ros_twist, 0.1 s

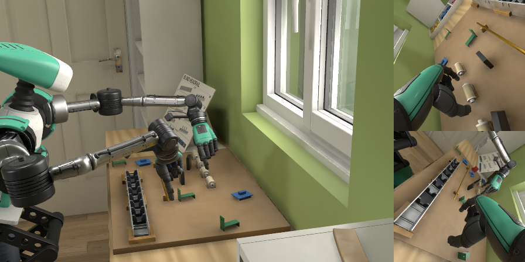R 521 -280 139, 16 0 -99, 1 100 0, 44, tips 15 6 125, 15 87 125, 6 44 74, -10 40 66, -21 39 60. L 691 79 71, 14 0 -99, -1 100 -1, 44, tips 15 -6 124, 15 -87 125, 6 -43 74, -10 -40 66, -21 -39 60. Base. Camera 393 -1501 686, 16 94 -30, 98 -18 -4

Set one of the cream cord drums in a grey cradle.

right_twist: {linear: {x: 0.000, y: 0.000, z: 0.000}, angular: {x: 0.00, y: 0.00, z: 0.00}}
right_gripper: {position: 0.044}
right_thumb: {thumb_x: 0.000, thumb_y: 0.000, thumb_z: 0.000}
right_index: {index_x: 0.000, index_y: 0.000, index_z: 0.000}
right_middle: {middle_x: 0.000, middle_y: 0.000, middle_z: 0.000}
right_ring: {ring_x: 0.000, ring_y: 0.000, ring_z: 0.000}
right_little: {little_x: 0.000, little_y: 0.000, little_z: 0.000}
left_twist: {linear: {x: 0.000, y: 0.000, z: 0.000}, angular: {x: 0.00, y: 0.00, z: 0.00}}
left_gripper: {position: 0.044}
left_thumb: {thumb_x: 0.000, thumb_y: 0.000, thumb_z: 0.000}
left_index: {index_x: 0.000, index_y: 0.000, index_z: 0.000}
left_middle: {middle_x: 0.000, middle_y: 0.000, middle_z: 0.000}
left_ring: {ring_x: 0.000, ring_y: 0.000, ring_z: 0.000}
left_little: {little_x: 0.000, little_y: 0.000, little_z: 0.000}
cmd_vel: {linear: {x: 0.000, y: 0.000}, angular: {z: 0.00}}
